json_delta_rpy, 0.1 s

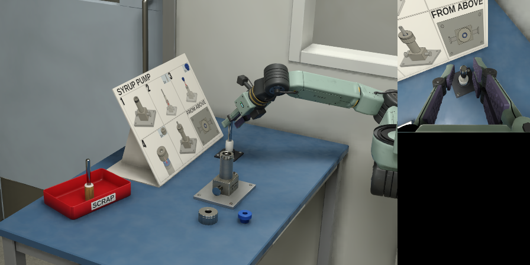R 763 -217 119, 64 -27 -72, -38 -92 0, 32. Camera -19 1483 852, 43 -82 -38, -88 -47 2

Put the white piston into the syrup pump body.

{"arm": {"position": {"x": 0.9, "y": -0.7, "z": -1.3}}}
